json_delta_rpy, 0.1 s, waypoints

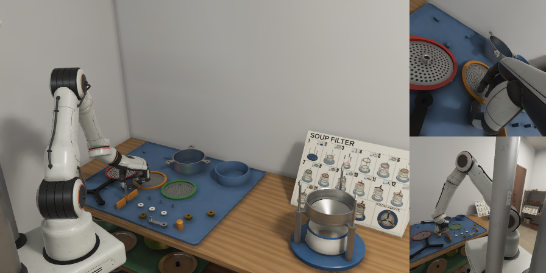R 543 336 3, 7 -1 -100, 99 -12 7, 11, tips 24 44 154, 25 90 156, 9 62 106, -14 57 94, -30 55 85. Base. Camera -419 -1119 1036, 62 66 -42, 71 -70 -4

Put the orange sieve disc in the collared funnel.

{"arm": {"position": {"x": -0.8, "y": 0.3, "z": -2.9}, "rotation": {"roll": 0.1, "pitch": 0.4, "yaw": 0.5}, "thumb": {"thumb_x": -0.1, "thumb_y": 0.0, "thumb_z": 0.0}, "index": {"index_x": 0.0, "index_y": -0.1, "index_z": 0.1}, "middle": {"middle_x": -0.1, "middle_y": 0.1, "middle_z": -0.5}, "ring": {"ring_x": -0.1, "ring_y": 0.0, "ring_z": -0.4}, "little": {"little_x": -0.4, "little_y": -0.1, "little_z": 0.0}}, "base": {"forward": -0.1, "left": -0.1, "turn_left": 0.0}}
